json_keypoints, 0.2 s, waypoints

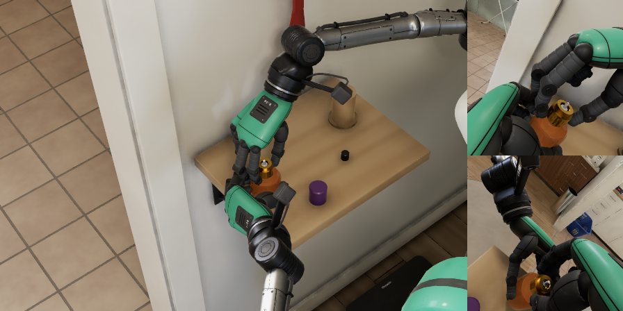R 499 -33 84, 1 3 -100, 16 99 3, 34, tips 16 22 125, 24 70 126, 6 71 125, -10 40 65, -21 39 59. L 504 -39 40, 19 -89 -40, -98 -20 -2, 44, tips 15 -13 124, 20 -71 125, 4 -73 125, -13 -73 122, -27 -87 109. Camera -20 659 1083, 43 -51 -74, -80 -59 -6
{"right": {"points": [497.9, -36.3, 204.1, 494.5, -59.4, 83.3, 503.3, -6.5, 84.9], "thumb": [15.7, 21.9, 124.8], "index": [24.2, 70.1, 125.5], "middle": [5.9, 71.1, 125.1], "ring": [-9.8, 40.1, 65.2], "little": [-21.1, 39.2, 58.9]}, "left": {"points": [481.1, 68.4, 87.9, 473.0, -45.5, 38.9, 535.7, -32.6, 40.4], "thumb": [15.0, -13.2, 123.9], "index": [20.3, -71.4, 125.0], "middle": [4.2, -73.2, 125.4], "ring": [-12.9, -72.8, 121.7], "little": [-27.2, -86.7, 109.5]}}

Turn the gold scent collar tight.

{"right": {"points": [499.3, -36.8, 204.8, 505.5, -57.4, 83.8, 490.6, -7.1, 85.9], "thumb": [14.7, 23.4, 123.8], "middle": [5.9, 71.1, 125.0], "ring": [-9.8, 40.1, 65.9], "little": [-20.8, 39.3, 59.1]}, "left": {"points": [480.9, 68.1, 83.5, 479.7, -44.6, 35.4, 527.8, -34.6, 35.8], "thumb": [15.3, -42.4, 117.9], "index": [19.9, -54.8, 120.4], "middle": [4.1, -63.2, 122.3], "ring": [-12.6, -68.1, 120.8], "little": [-33.1, -83.9, 110.0]}}
